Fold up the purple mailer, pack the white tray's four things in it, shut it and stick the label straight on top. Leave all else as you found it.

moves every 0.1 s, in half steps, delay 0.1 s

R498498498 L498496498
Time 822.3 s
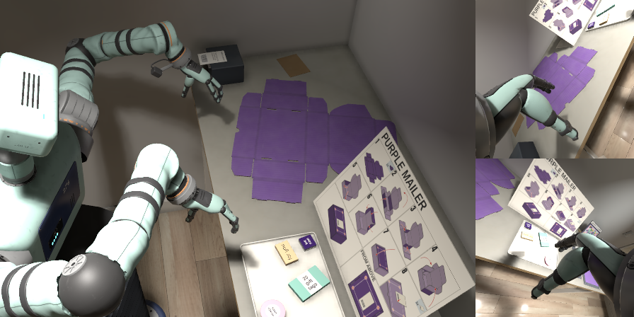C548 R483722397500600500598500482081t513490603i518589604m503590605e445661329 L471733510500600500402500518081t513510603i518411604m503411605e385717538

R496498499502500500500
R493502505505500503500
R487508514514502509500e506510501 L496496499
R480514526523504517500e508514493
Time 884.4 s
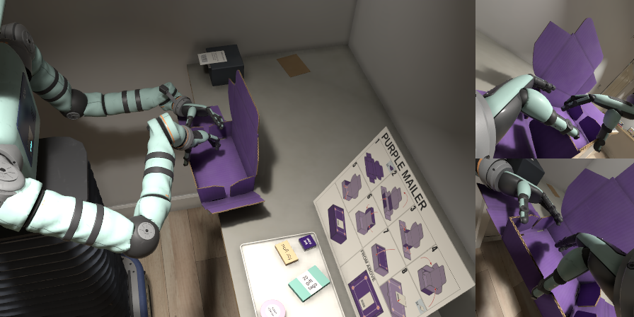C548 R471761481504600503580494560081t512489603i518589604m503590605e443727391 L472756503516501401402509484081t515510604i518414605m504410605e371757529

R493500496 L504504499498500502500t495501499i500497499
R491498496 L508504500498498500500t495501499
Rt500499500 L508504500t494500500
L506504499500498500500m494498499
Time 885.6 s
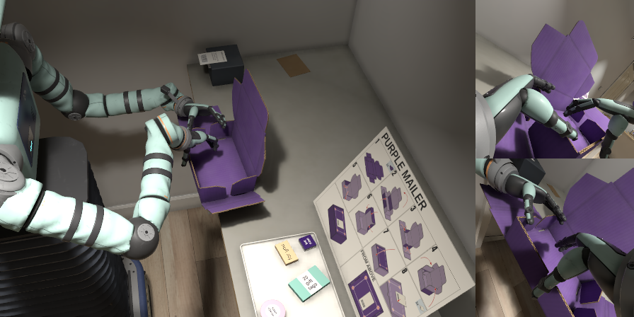C548 R470761480505600504580494560081t512489603i518589604m503590605e443728391 L474756503518501402402511482081t512510603i518412605m503410605e372757528

R500498498
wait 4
Lt496500499
hold
hold
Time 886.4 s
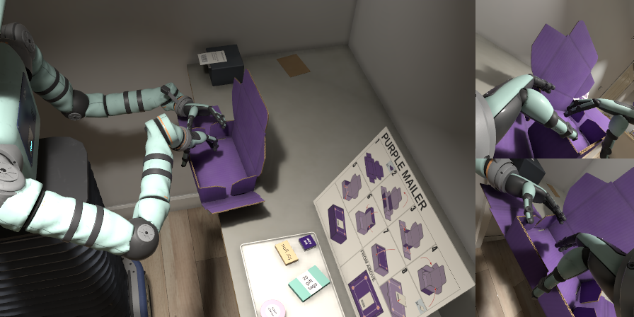C548 R470761480505600504580494560081t512489603i518589604m503590605e443728391 L474756503518501402402511482081t512510603i518412605m503410605e372757528

Lt499501499
R500496500t500504501i500496501m500498500 Lt501500499
R493474495502496498500t500509502i500488501m500492500 Lt498499500
R486446487505492497500t500513501i500484501m500488500
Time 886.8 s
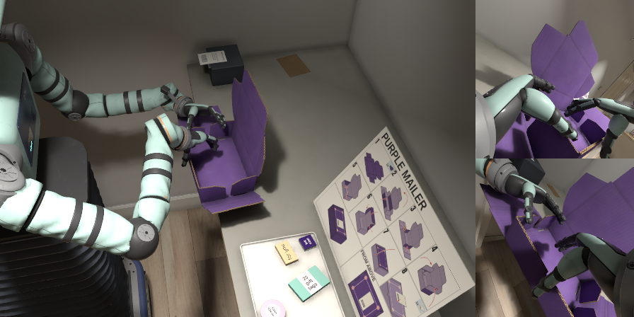C548 R469760480505600504579494561081t512491603i518587604m503589605e443728391 L474756503518501402402511482081t513511602i518412605m503410605e372757528

R495432476509484496500i500486500m500488500e516472458 Lt501499500
R509428465513478495500t501508500i500494500m500488500 Lt497498500
R527446444516474493500t501505499i500496500m500495500 Lt498498500
R541470427518472493500t500503498m500495500 Lt501499500
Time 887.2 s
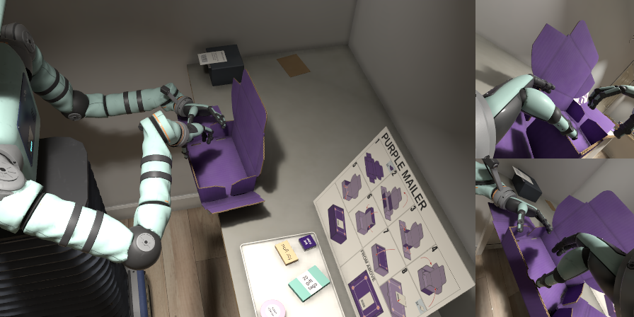C548 R470746474508599513570485570056t513504606i518572605m504574605e446723382 L474756503518501402402511482081t512510602i518412605m503411605e372757528

R549488418518472493500t500498500i500496500m500498500 Lt499499500
R551494416516474493500t500509500i500491500m500493500 Lt497499500
R551496416516474491500t500503500i500499500m500498500 Lm496499500
R551496416516472491500t500511500i500495500m500497500 Lt499500500
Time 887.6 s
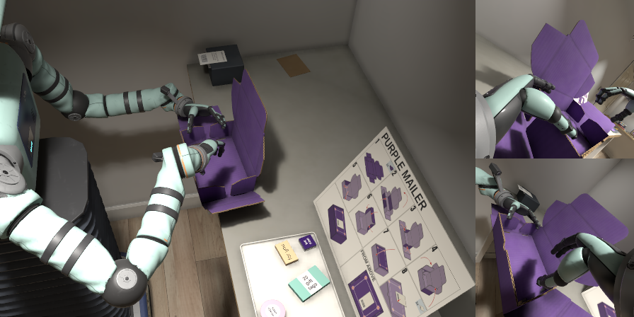C548 R480744457509596526553473580047t513508605i518566605m504569605e442718360 L474756503518501402402511482081t512509602i518412605m503411605e372757528

R553496417516474491500t500499500i500504500m500501500
R553494417518474491500e475494462 Lt501500499
R549498418516474491500e473524480 Lt498500499
R542500421516472491500i500502500 Lt496500499
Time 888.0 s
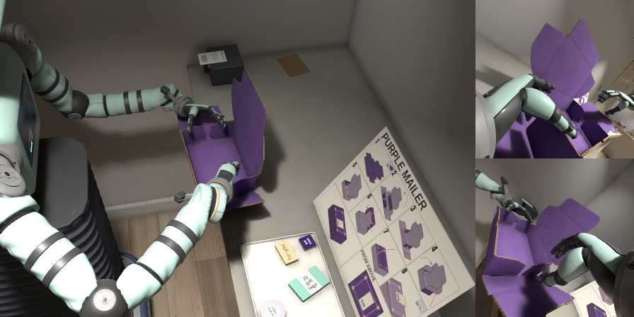C548 R492743438508591540535460585046t513510605i518568605m504569605e436713347 L474756503518501402402511482081t513508602i518412605m504410606e372757528

R532506423518470491500 Lt497500500m495499499
R523508427518472491500 Lt498499500
R514506452511482494500 Lt499497501
R503502484 Lt498497500
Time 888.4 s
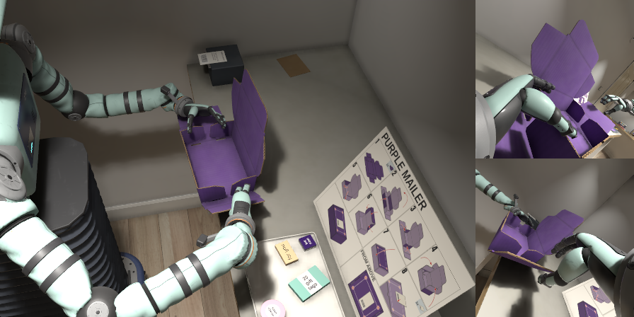C548 R499744422504585553515447583048t513509605i518569605m504569605e432721347 L474756503518501402402511482081t513508602i518412605m504411605e372758529

Lt501498500
hold
Lt498500500
Lt497500500
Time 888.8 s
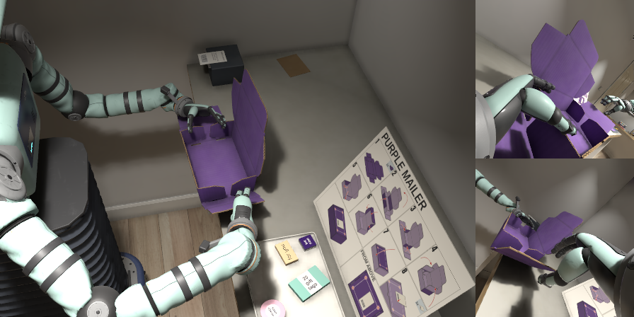C548 R499744421504584553514447583048t513509605i518569605m504569605e432721348 L474756503518501402402511482081t514506602i518412605m504410605e372758528

hold
R499498504
Lt497499500
hold
Lt499500500m495499500
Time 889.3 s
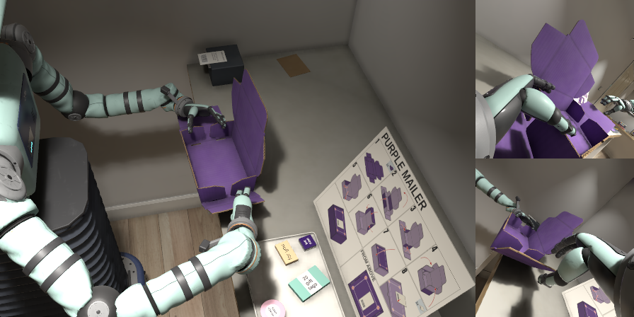C548 R499744421504585553513447584048t513509605i518569605m504569605e432721348 L474756503518501402402511482081t513506603i518412605m504410605e372758528

Lt498500500
Lt499500500
hold
R498498502 Lt498499500
hold
R500498502 Lt501500500
Lt499500500
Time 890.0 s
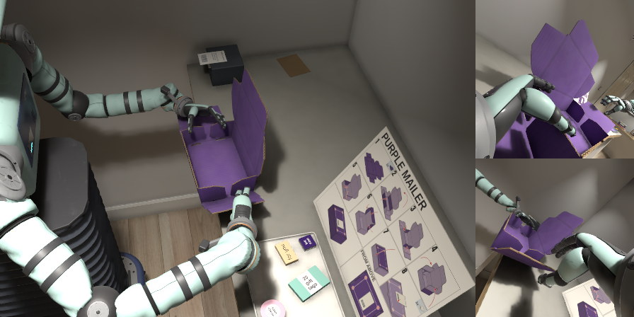C548 R499744421504585553513447584048t513509605i518569605m504569605e432721348 L474756503518501402402511482081t512506603i518412605m504410605e372758528

R501506496 Lt497500500m495500500
R505532475 Lt497500500
R509556463 Lt499499499m495500499
R507566475 Lt502500499
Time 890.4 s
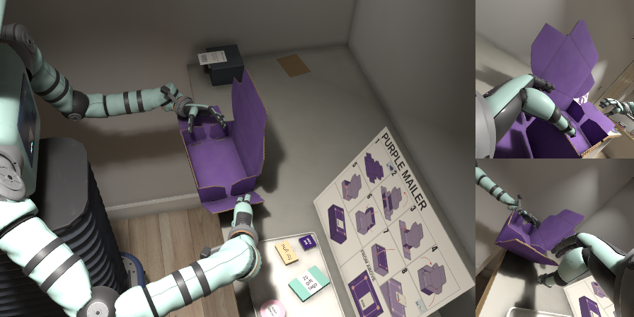C548 R500750418504585553513447584048t513509605i518569605m504569605e431723348 L474756503518501402402511482081t512506603i518412605m504410606e372758528

R498556498 Lt498500499
R491514523499498496500 Lt497500500
R488478540496496491500 Lt499499501
R489464547494496491500e507484495 Lt501500501m494499500
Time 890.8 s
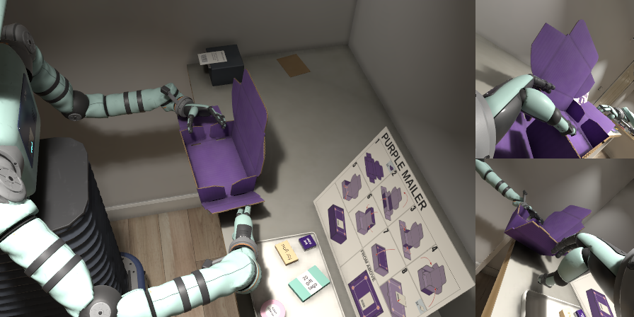C548 R500757419505585553511447584048t513509605i518569605m504569605e430727351 L474756502518501402402511482081t513506603i518412605m504411605e372758528

R489462547494496491500 Lt497499500
R489466547494494489500 Lt498500500
R488470549495494487500 Lt496500500
R485474552495494487500 Lt496500500
